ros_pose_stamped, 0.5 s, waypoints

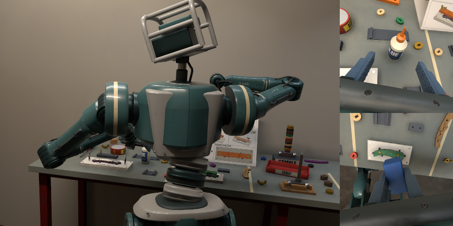R 292 -210 1027, 1 0 -100, 1 -100 0, 30. L 432 89 898, 65 -42 -64, -54 -84 1, 80. Base. Camera -1063 243 1388, 96 -18 -21, -18 -98 5
right_pose: {position: {x: 0.2918, y: -0.2103, z: 1.0265}, orientation: {x: -1.000, y: -0.004, z: -0.006, w: 0.000}}
right_gripper: {position: 0.0296}
left_pose: {position: {x: 0.4316, y: 0.0888, z: 0.8982}, orientation: {x: 0.870, y: -0.252, z: 0.406, w: 0.123}}
left_gripper: {position: 0.0800}
base: {forward: 0.0000, left: 0.0000, turn_left: 0.000}

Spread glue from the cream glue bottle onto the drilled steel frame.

right_pose: {position: {x: 0.2918, y: -0.2103, z: 1.0267}, orientation: {x: -1.000, y: -0.004, z: -0.004, w: 0.002}}
right_gripper: {position: 0.0210}
left_pose: {position: {x: 0.4470, y: 0.0789, z: 0.8802}, orientation: {x: 0.873, y: -0.251, z: 0.399, w: 0.122}}
left_gripper: {position: 0.0640}
base: {forward: -0.0001, left: -0.0002, turn_left: 0.000}
